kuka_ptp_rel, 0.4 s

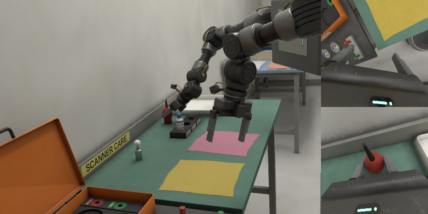R joints 69 61 -119 92 -6 -52 -50, 561 -555 55, 64 -42 -64, -54 -84 0, 48. L joints 104 45 -116 115 -65 -12 83, 526 310 211, 26 0 -97, -93 -26 -25, 110. Torso joints 865. Base. Camera 874 1342 625, -14 -95 -27, -98 18 -10

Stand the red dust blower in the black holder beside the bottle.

R: PTP_REL {A1 4.05, A2 4.90, A3 -0.64, A4 10.27, A5 0.62, A6 -0.90, A7 -7.20}
R: GRIP(41.7)
L: PTP_REL {A1 0.01, A2 0.08, A3 -0.01, A4 0.08, A5 0.01, A6 -0.03, A7 -0.01}
